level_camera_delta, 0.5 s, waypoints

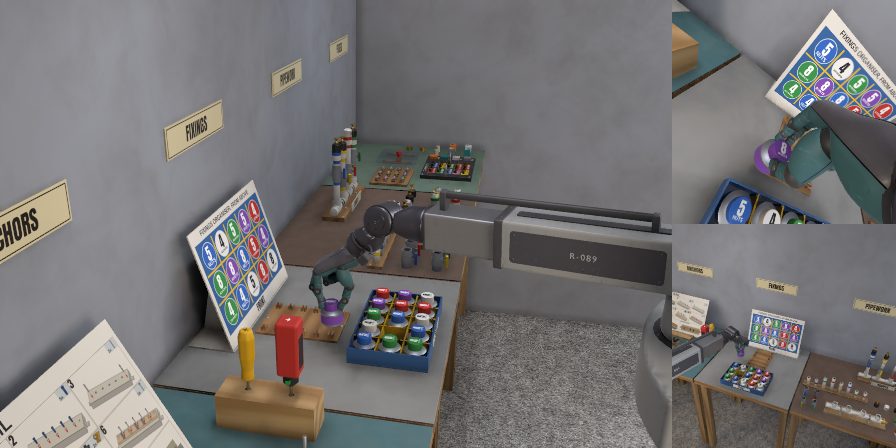R -17 714 1361, 0 100 0, -95 0 32, 25, tips 15 26 122, 24 65 123, 6 67 123, -8 29 64, -17 31 57. Base. Camera 1639, 0 36 93, 100 1 0

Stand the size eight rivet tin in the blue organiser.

R635516522500514500486t502515495i499491498m500494498r500500499l501500501 B500500500
